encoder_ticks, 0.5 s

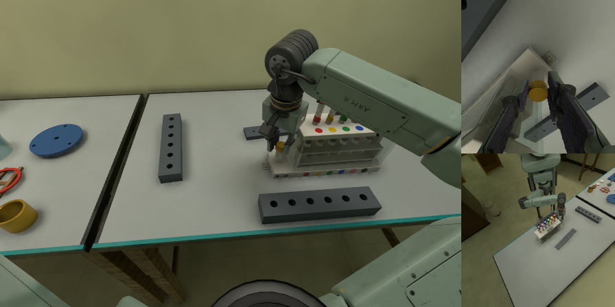R joints 47 103 -71 119 -79 99 -93, 649 95 94, 17 -4 -98, 22 98 0, 27. Torso joints 611. Base. Head 26 46. Camera 228 35 481, 62 30 -72, 44 -90 0
2579,3223,1239,3397,1146,3176,989,27,611,0,0,2048,2344,2572

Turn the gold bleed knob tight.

2512,3308,1157,3308,1220,3195,1610,24,611,0,0,2048,2344,2572
